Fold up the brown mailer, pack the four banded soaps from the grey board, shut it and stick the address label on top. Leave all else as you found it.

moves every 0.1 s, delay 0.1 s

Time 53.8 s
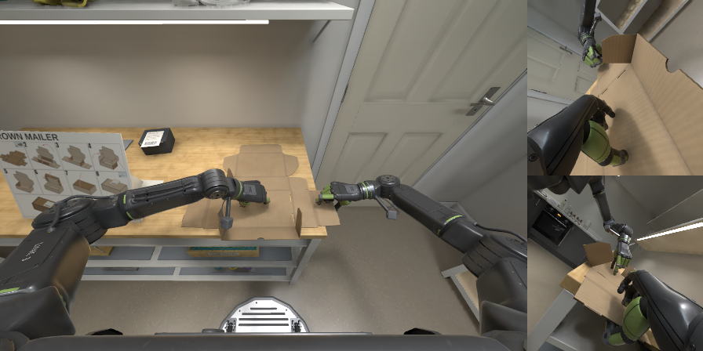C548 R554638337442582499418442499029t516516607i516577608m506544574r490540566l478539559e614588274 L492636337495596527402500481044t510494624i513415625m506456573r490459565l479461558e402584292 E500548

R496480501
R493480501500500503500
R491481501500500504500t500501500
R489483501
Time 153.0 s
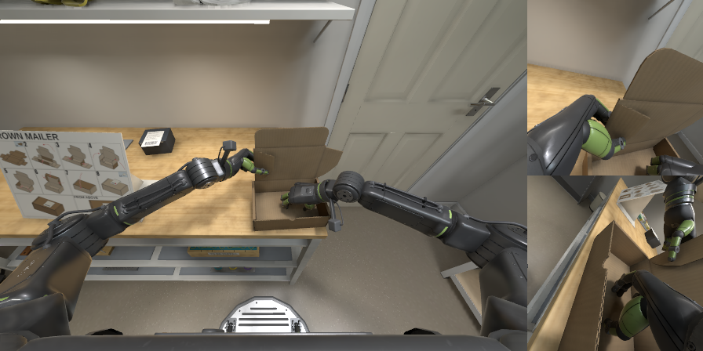C548 R529635334502597523403496526050t513516623i523582625m506580625r490540565l479540558e615583278 L500606355582557508510500400005t515475624i523456624m506455625r490459557l478458551e401591286 E500548

L482499496t500504500i502493502m499495500
L482499495t500510499i503480500m499478500r500500502l501502502
L482499494t501520499i501465498m499465500r500499504l501502503
L482499494i499465497m501475499r500500505l500502506
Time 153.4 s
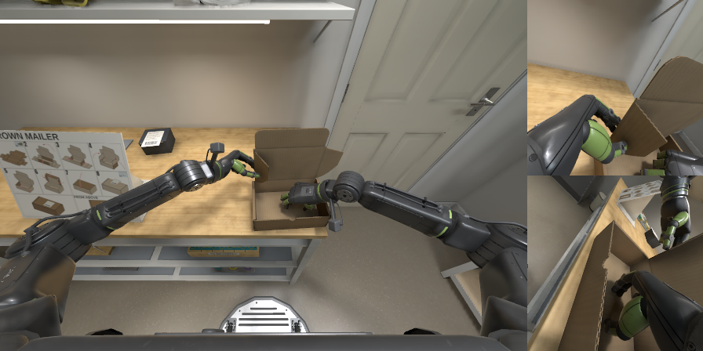C548 R529635335502597523403496526050t513516623i523581625m506580625r490540565l479540558e615583278 L493605353582557508510500401027t514484624i525444626m505440625r490460559l479460553e395589282 E500548

L482500494t500506500i498480499m501486499
L476498494t500495501i499496502m501497500
L466497495t500490501i500503502r500500502l501500502
L472496497
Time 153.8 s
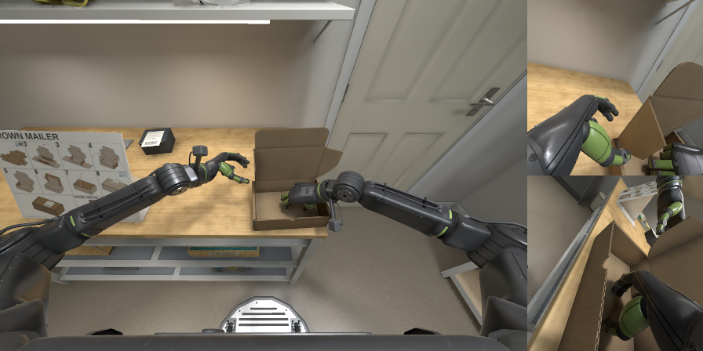C548 R529635335502597523403496526050t513516623i523581625m506580625r490540565l479540558e615583278 L483605349582557508510500401060t515493624i523417625m506419625r490460563l478461558e388585276 E500548

L488498499m501500500r500500502
Lt500498500r500500502l500500501
hold
hold
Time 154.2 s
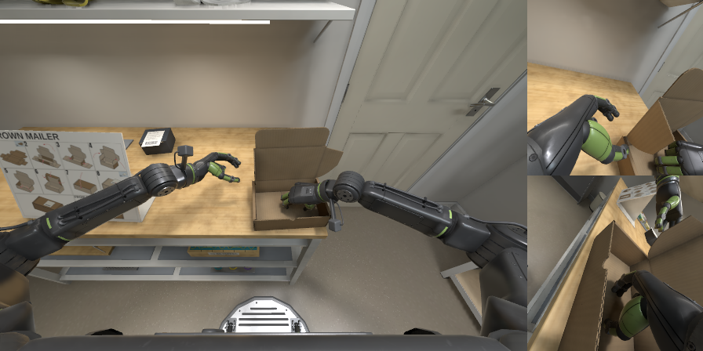C548 R530635335502597523403496526050t513516623i523581625m506580625r490540565l478540558e615584278 L478604348582557508510500401053t515487625i524420625m507419625r490460566l479461559e383581271 E500548

hold
R507502499495503496500 L502500486500501503500t500507500i500492500m500493500e495495495
R508484499492505497500 L504500470499502506500
R506467500492506498500t501498500i501496500r500500502l500500501 L505499463499502507500t500506500i500494500
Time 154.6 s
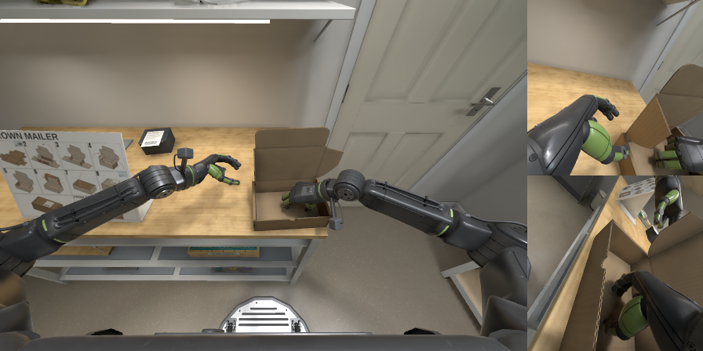C548 R531634333504598518404499528052t514515624i523583625m506580625r490540565l479540558e615583277 L478604343580559507509500400060t515490625i524415626m507416625r490460566l479461560e382580270 E500548

R503456499493506499500t500499500 L505498460500502507500
R502454498493506500500 L504497458500503507500
R504457499493506501500l501499501 L504498463500503507500
R513470500492509504500 L505499478500503507500
